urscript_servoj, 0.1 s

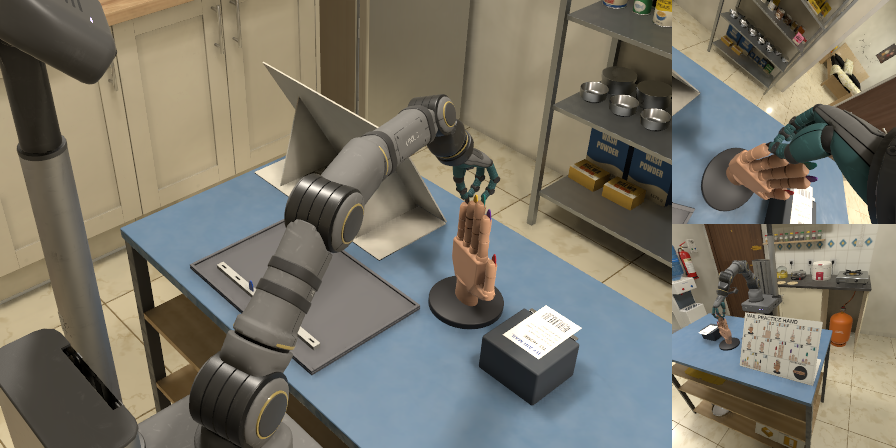R joints -16 42 3 55 -23 53 40, 650 148 228, -3 2 -100, 97 -22 -3, 9, tips 18 36 104, 18 48 103, 4 68 106. Torso joints 574. Base. Camera -349 -677 1111, 52 61 -59, 76 -65 0
servoj([-0.2832, 0.7388, 0.0457, 0.9628, -0.4023, 0.9273, 0.6944])
rq_move(226)
set_thumb([0.018, 0.036, 0.104])
set_index([0.018, 0.048, 0.103])
set_middle([0.004, 0.068, 0.106])
set_torso([0.574])
set_base([0.000, 0.000, 0.0000])

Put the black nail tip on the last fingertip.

servoj([-0.2841, 0.7440, 0.0437, 0.9688, -0.4040, 0.9163, 0.6989])
rq_move(255)
set_thumb([0.019, 0.040, 0.102])
set_index([0.017, 0.045, 0.102])
